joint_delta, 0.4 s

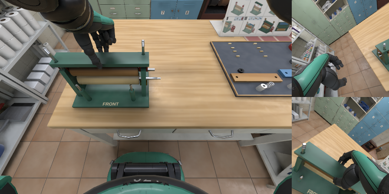R joints 122 4 -88 102 72 -94 96, 442 131 166, 0 -1 -100, 100 1 0, 46, tips 15 14 124, 24 75 125, 6 75 125, -10 43 56, -22 42 51. L joints 109 111 -54 123 97 -91 23, 358 449 278, 0 1 -100, -99 -17 0, 35, tips 15 -22 124, 24 -72 125, 6 -72 125, -10 -40 66, -21 -40 59. Torso joints 158. Base. Head 0 46. Camera 179 0 381, 50 0 -86, 0 -100 0

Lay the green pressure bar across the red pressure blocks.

R494502494505493504505485t502533491i499483496m500483494r500500500l500500500 Lt500500500i500500500m500500500r500500500l500500500 B500500500
